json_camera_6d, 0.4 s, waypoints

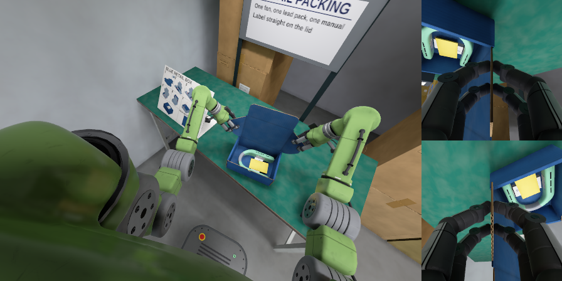R 396 12 702, -23 30 93, -78 52 -36, 0, tips 19 -5 146, 18 7 146, -18 6 146, -18 -6 146. L 123 -75 807, 64 45 62, 2 -82 58, 0, tips 19 5 145, 18 -7 145, -18 -6 146, -18 6 145. Base. Camera 789, 0 -58 -81
{"right": {"position": [0.396, 0.012, 0.702], "rotation": [0.588, 0.801, -0.113, -0.775, 0.519, -0.360], "gripper": 0.000, "thumb": [0.019, -0.005, 0.146], "index": [0.018, 0.007, 0.146], "middle": [-0.018, 0.006, 0.146], "ring": [-0.018, -0.006, 0.146]}, "left": {"position": [0.123, -0.075, 0.807], "rotation": [-0.769, 0.358, 0.530, 0.015, -0.818, 0.575], "gripper": 0.000, "thumb": [0.019, 0.005, 0.145], "index": [0.018, -0.007, 0.145], "middle": [-0.018, -0.006, 0.146], "ring": [-0.018, 0.006, 0.145]}, "base": [0.000, 0.000, 0.000]}

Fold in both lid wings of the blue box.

{"right": {"position": [0.376, 0.016, 0.699], "rotation": [0.218, 0.951, -0.220, -0.972, 0.192, -0.133], "gripper": 0.000, "thumb": [0.018, 0.026, 0.124], "index": [0.018, -0.036, 0.110], "middle": [-0.018, -0.037, 0.110], "ring": [-0.018, 0.036, 0.111]}, "left": {"position": [0.128, -0.058, 0.796], "rotation": [-0.696, 0.634, 0.337, -0.418, -0.739, 0.528], "gripper": 0.000, "thumb": [0.019, -0.026, 0.124], "index": [0.018, 0.036, 0.111], "middle": [-0.018, 0.036, 0.111], "ring": [-0.018, -0.036, 0.111]}, "base": [0.000, 0.000, 0.000]}
